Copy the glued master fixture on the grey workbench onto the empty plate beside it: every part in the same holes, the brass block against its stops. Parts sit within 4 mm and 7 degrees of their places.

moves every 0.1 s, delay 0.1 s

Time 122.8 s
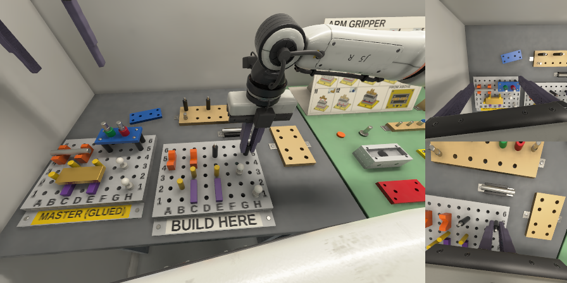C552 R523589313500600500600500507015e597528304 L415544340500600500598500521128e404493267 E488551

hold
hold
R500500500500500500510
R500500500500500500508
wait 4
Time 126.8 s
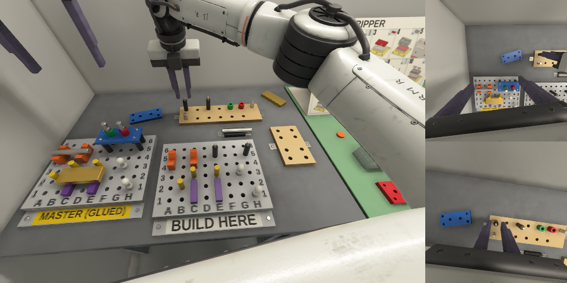C552 R473582365499599516600500507027e534523310 L415544340500600500598500521128e404493267 E488551

R500520500
R500512500
R500505500
R500501500
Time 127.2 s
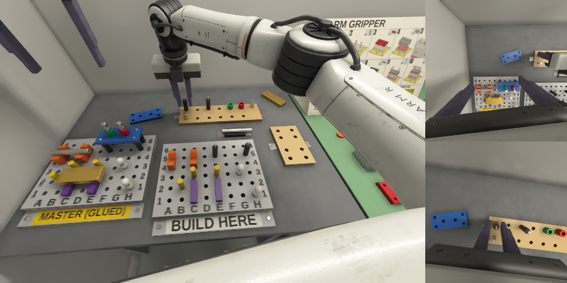C552 R473590365499599516600500507027e535527311 L415544340500600500598500521128e404493267 E488551

hold
R500500500500500500473
hold
hold
hold
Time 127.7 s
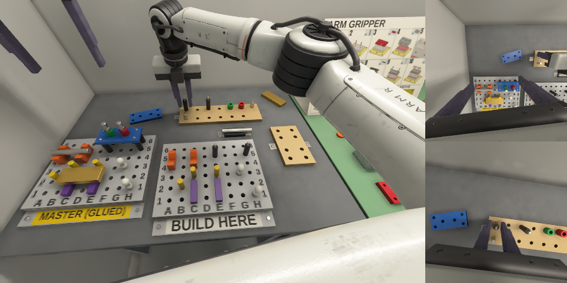C552 R474591365499599516600500507019e535528311 L415544340500600500598500521128e404493267 E488551

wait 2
R500499500
R500494500
R500488500
R500480499
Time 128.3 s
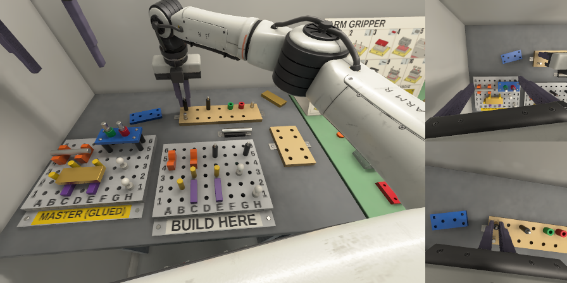C552 R474590365499599516600500507015e535527311 L415544340500600500598500521128e404493267 E488551

R502475496
R508476486
R516482473
R522487464
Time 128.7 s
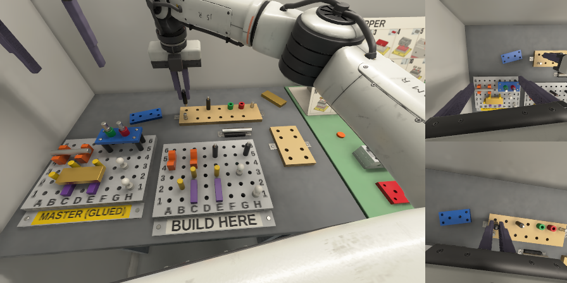C552 R475580362499599516600500507015e539522311 L415544340500600500598500521128e404493267 E488551

R525492457
R526497455
R527501454
R526504455e534497498
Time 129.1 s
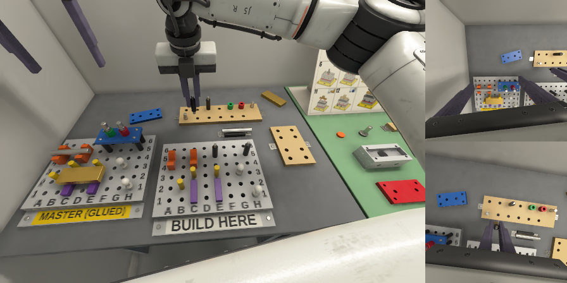C552 R485576345499598517600500507015e558519313 L415544340500600500598500521128e404493267 E488551

R524506457
R522508462
R518510468
R513513477
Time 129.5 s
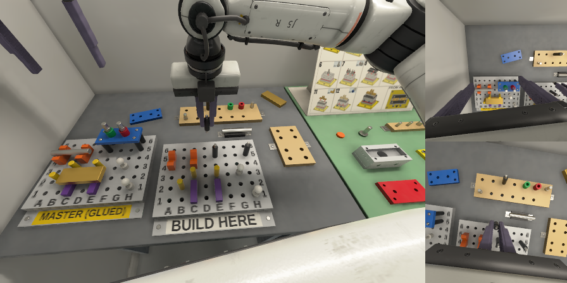C552 R496579326499599517600500507015e571519312 L415544340500600500598500521128e404494267 E488551

R508514486
R504512493
R501509498
hold
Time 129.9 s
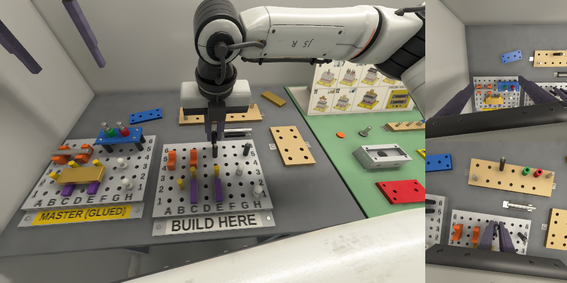C552 R500584319499599516600500507015e575522312 L415544340500600500598500521128e404493267 E488551

R500501500
hold
hold
R500501500
R500503500
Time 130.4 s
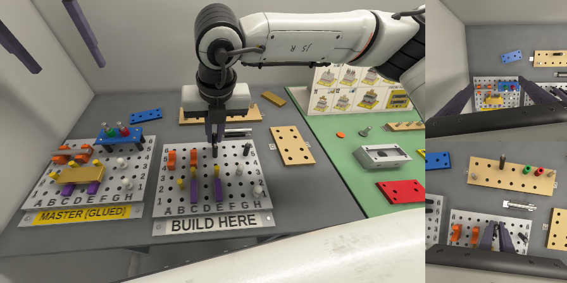C552 R500585319499599516600500507015e575522312 L415544340500600500598500521128e404493267 E488551

R500504500
R500504500
R500504499
R500504499
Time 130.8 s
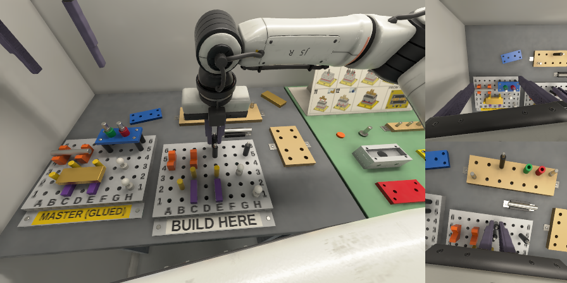C552 R500587319499599516600500507015e575523312 L415544340500600500598500521128e404493267 E488551

R500504500
R500505500
hold
R500501500
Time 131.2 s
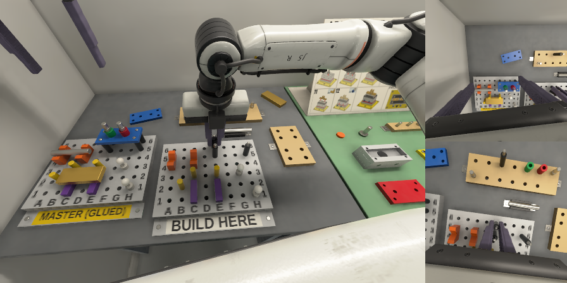C552 R500589319499599516600500507015e575524312 L415544340500600500598500521128e404493267 E488551

hold
hold
R500500500500500500510
R500500500500500500508
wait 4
